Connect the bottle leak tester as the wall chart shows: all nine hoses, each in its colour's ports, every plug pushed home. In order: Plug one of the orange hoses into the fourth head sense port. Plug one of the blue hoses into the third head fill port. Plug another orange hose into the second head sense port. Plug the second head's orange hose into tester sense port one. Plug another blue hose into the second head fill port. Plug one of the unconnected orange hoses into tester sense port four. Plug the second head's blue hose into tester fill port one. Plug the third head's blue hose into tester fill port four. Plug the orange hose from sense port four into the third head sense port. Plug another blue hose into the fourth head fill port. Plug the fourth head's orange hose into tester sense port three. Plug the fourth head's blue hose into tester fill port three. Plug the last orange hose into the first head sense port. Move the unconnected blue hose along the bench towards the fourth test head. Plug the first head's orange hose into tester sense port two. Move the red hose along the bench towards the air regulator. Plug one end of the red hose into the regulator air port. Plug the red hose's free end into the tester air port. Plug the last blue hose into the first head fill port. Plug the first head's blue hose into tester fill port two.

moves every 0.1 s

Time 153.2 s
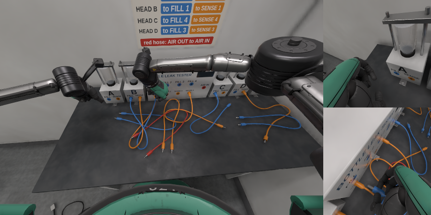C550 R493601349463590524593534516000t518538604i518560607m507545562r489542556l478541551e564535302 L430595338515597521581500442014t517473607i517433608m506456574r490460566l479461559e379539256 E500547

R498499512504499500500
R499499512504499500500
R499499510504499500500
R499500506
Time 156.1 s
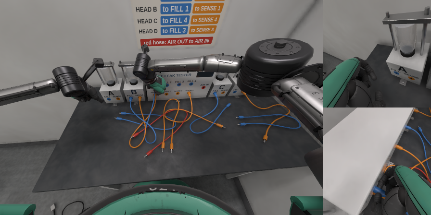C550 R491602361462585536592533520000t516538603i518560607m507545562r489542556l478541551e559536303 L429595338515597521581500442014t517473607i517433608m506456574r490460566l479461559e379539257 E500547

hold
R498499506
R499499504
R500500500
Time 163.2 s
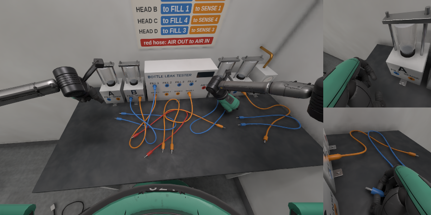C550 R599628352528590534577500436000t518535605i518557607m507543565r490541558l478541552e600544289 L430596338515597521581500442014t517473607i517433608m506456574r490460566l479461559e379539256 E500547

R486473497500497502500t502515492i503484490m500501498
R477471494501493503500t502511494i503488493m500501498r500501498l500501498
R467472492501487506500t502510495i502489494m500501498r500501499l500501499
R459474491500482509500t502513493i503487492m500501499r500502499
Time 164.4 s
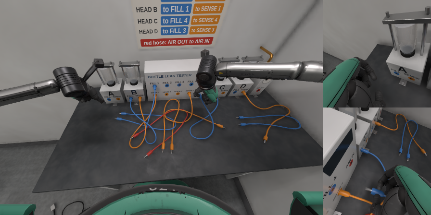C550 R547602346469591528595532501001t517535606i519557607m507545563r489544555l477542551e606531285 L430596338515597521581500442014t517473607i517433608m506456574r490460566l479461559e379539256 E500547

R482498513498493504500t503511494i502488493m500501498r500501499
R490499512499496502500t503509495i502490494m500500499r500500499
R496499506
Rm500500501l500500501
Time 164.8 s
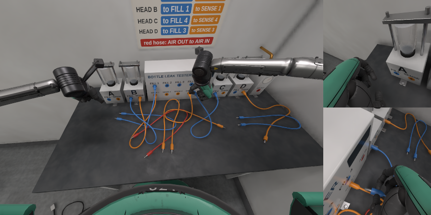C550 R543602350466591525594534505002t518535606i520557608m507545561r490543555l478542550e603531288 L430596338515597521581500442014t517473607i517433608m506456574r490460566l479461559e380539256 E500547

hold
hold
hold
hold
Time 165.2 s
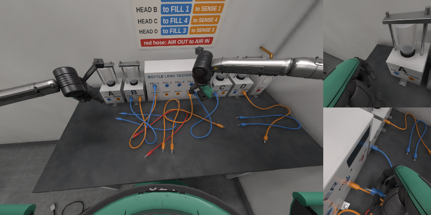C550 R543602350466591525594534505002t518535606i520557608m507546562r490543555l477542550e603531288 L430596338515597521581500442014t517473607i517433608m506456574r490460566l479461559e379539256 E500547

hold
Rt502509496r500500501
hold
hold
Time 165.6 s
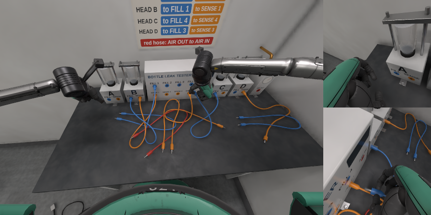C550 R543602350466591525594534505002t518534606i520557608m507546562r490543556l478542551e603531288 L430596338515597521581500442014t517473607i517433608m506456574r490460566l479461559e379539256 E500547

hold
hold
hold
R499500506501503500500
R498500513502505500500
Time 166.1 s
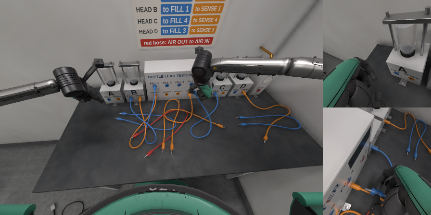C550 R543602351466590526594534504002t518534606i520557608m507546562r490543556l478542551e602531288 L430596338515597521581500442014t517473607i517433608m506456574r490460566l479461559e379539256 E500547

R498500515502505500500t503510495
R498500513502504501500
R499499510502503501500
R499499507502503500500
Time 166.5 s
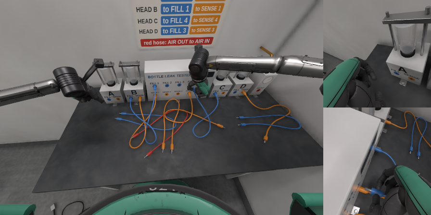C550 R542602357467589531594535499002t518534606i520557608m507546562r490543556l478542551e599532290 L430596338515597521581500442014t517473607i517433608m506456574r490460566l479461559e379539256 E500547

hold
R500500501
hold
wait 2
R499499503502498500500
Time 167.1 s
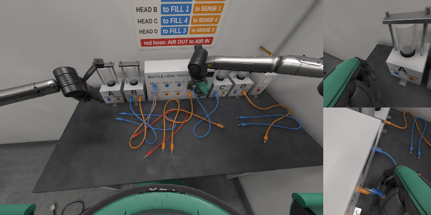C550 R542602358468589532594535498002t518534606i520557608m507546562r490543556l478542551e598532291 L430596338515597521581500442014t517473607i517433608m506456574r490460566l479461559e379539256 E500547

R499498507504497500500
R499498508504497500500
R500499506
R500499505
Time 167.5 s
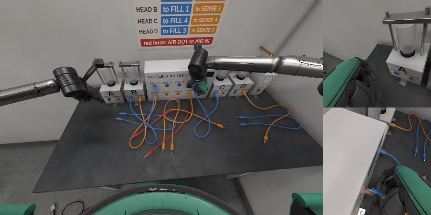C550 R542602360467588535594534503002t518534606i520557608m507546562r490543556l478542551e598532291 L430596338515597521581500442014t517473607i517433608m506456574r490460566l479461559e379539256 E500547

R500499504
hold
Rt504512494i501488492
Rt504515492i501485490
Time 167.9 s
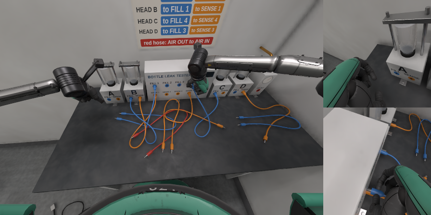C550 R542602361467588535594534503002t518534606i520557608m507546562r490543556l478542551e597532291 L430596338515597521581500442014t517473607i517433608m506456574r490460566l479461559e379539256 E500547

R500500501t504517490i503484489
R500500501t504520488i504482488
R500500503t504522486i504480485
R500500504i505480486
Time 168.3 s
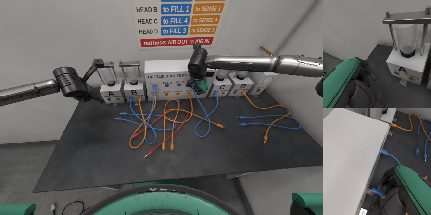C550 R542602362467588535594534503002t518535606i519557607m507546562r490543556l478542551e597532292 L430596338515597521581500442014t517473607i517433608m506456574r490460566l479461559e380539256 E500547

R500500506
R499500508
R499500508
R499499508
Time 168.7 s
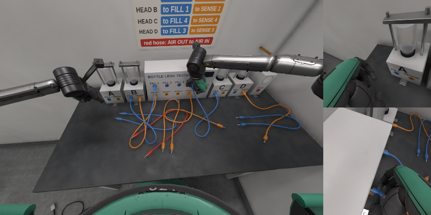C550 R541602363467588535594534503001t518535605i519557607m507546562r490543556l478542551e596532293 L430595338515597521581500442014t517473607i517433608m506456574r490460566l479461559e379539257 E500547

R499499509
R498498509
R498499509
R498500509
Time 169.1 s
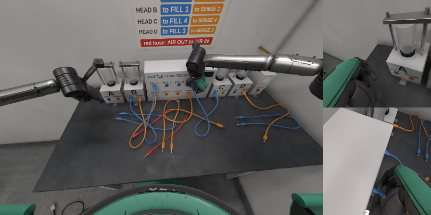C550 R541602365467588535594534503001t517535605i518557607m507546562r490543556l478542551e595533294 L429595338515596521581500442014t517473607i517433608m506456574r490460566l479461559e379539257 E500547

R498499509t504521487i505479485
hold
R500498503
R500499500
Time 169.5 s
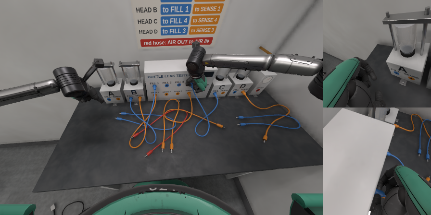C550 R541602365467588535594535503001t517535605i518557608m507546562r490543556l478542551e595533293 L429595338515597521581500442014t517473607i517433608m506456574r490460566l479461559e379539257 E500547

R500499497
R501499495
hold
R500499496
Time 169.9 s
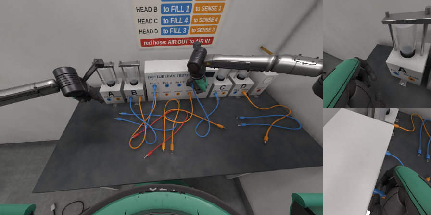C550 R542602363467588535594535503001t518535606i518557608m507546562r490543556l478542551e596532292 L430596338515597521581500442014t517473607i517433608m506456574r490460566l479461559e379539256 E500547

hold
hold
R501499497t502519489i504482488
R501499498t501508496i502492496
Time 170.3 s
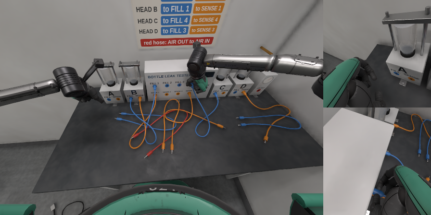C550 R542602364467588535594535503001t518535606i519557608m507546562r490543556l478542551e596532292 L430596338515597521581500442014t517473607i517433608m506456574r490460566l479461559e379539256 E500547

Rt500499500i500499500
Rt500499500i499501500
R501493492t500499499i499501499
R503487485500501500500t500498499i500502499
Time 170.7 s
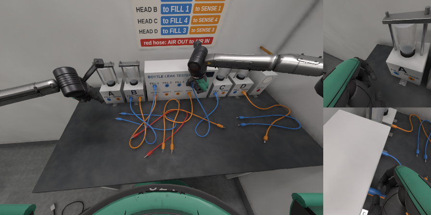C550 R542601363467588535594534503004t518533606i518559608m507546562r490543556l478542551e597532291 L430596338515597521581500442014t517473607i517433608m506456574r490460566l479461559e379539256 E500547

R505484481500506500500t500495500i500504499m500500501e510489493
R506485478500513499500t499494501i499508500m500499505r500499502l500500503
R507487476499522497500i499506500m500498507r500498506l500499504
R508489476498528497500m500498507r500499504l501497506
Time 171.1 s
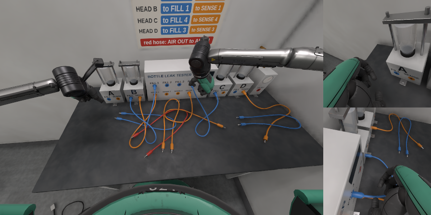C550 R545593352478588541593532481013t517527606i517566608m507544568r490542560l477541554e599528290 L430595338515597521581500442014t517473607i517433608m506456574r490460566l479461559e379539256 E500547

R510491477497533497500m499500506r500498506l501498503
R511493477496536496500m499500505l501500502e489493506
R512495478496537496500m500500503l501500502e487485506
R512497479496537497500r500500502l500500502e488479504
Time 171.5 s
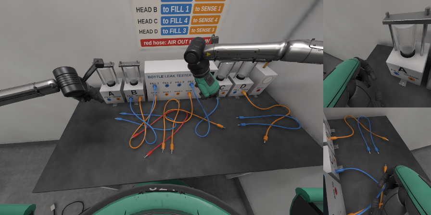C550 R551591343504591542572526435013t517527607i517567608m506543574r490540564l479540558e596525292 L430596338515597521581500442014t517473607i517433608m506456574r490460566l479461559e379539256 E500547

R513500480495537498500r500500502e492484502
R514501482495537499500l500499501
R516505483495537499500
R516508483495537500500
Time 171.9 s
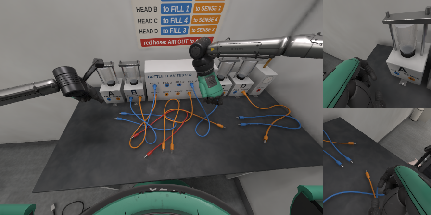C550 R558592334525593527528520406013t517527607i517567608m506543574r490540566l478539559e595522292 L430595338515597521581500442014t517473607i517433608m506456574r490460566l479461559e380539256 E500547

R516511484495536501500
R516514485496535501500
R515518487496533501500
R514521489496530502500
